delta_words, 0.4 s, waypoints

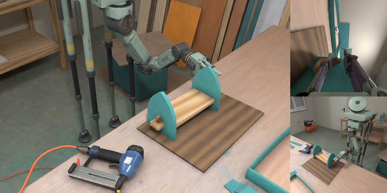R 310 761 1177, 55 12 -82, 4 -99 -12, 30. Base. Camera 884, 0 59 80, 100 0 0

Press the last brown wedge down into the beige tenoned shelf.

R left 4 up 3 near 3 close 1 B500500500
